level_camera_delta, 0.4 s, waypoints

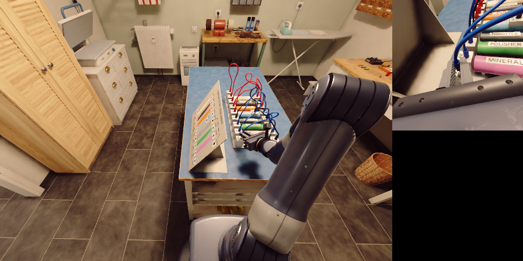R 243 581 510, -34 42 84, 92 -3 39, 13. Base. Camera 692, 0 74 68, 100 0 0

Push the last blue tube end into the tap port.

R498503500500500500487 B500500500
